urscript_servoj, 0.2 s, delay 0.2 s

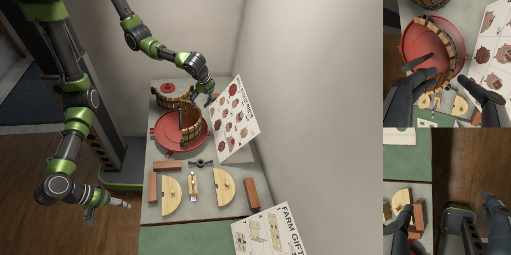R joints 83 4 89 43 -95 84, 214 -618 183, 7 -4 -100, -97 -25 -5, 126, tips 0 -75 146, 12 74 147, -12 74 147. L joints -37 24 72 -20 -74 -132, 544 -105 240, -16 -6 -99, 98 14 -17, 37, tips 0 28 145, 12 -26 147, -12 -26 146. Torso joints 816. Base. Camera 521 -830 950, -2 63 -78, 100 4 1
servoj([1.4530, 0.0667, 1.5472, 0.7568, -1.6510, 1.4648]) # right
rq_move(0) # right
set_thumb([0.000, -0.075, 0.146]) # right
set_index([0.012, 0.074, 0.147]) # right
set_middle([-0.012, 0.074, 0.147]) # right
servoj([-0.6411, 0.4265, 1.2579, -0.3570, -1.2843, -2.3066]) # left
rq_move(179) # left
set_thumb([0.000, 0.028, 0.145]) # left
set_index([0.012, -0.026, 0.147]) # left
set_middle([-0.012, -0.026, 0.146]) # left
set_torso([0.816])
set_base([0.000, 0.000, 0.0000])

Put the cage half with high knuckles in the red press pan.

servoj([1.4516, 0.0674, 1.5459, 0.7563, -1.6497, 1.4654]) # right
servoj([-0.7313, 0.0704, 1.6744, -0.6794, -1.2138, -1.8217]) # left
rq_move(158) # left
set_thumb([0.000, 0.033, 0.145]) # left
set_index([0.012, -0.032, 0.146]) # left
set_middle([-0.012, -0.033, 0.146]) # left
